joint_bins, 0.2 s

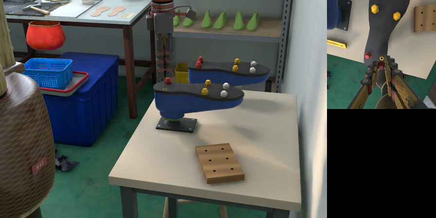R joints -40 9 33 96 0 43 -168, 437 340 200, 0 0 -100, 46 -89 0, 16. Torso joints 263. Camera 907 -718 697, -36 80 -48, 92 40 -3

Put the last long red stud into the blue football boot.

128 130 130 128 128 124 128 0 128
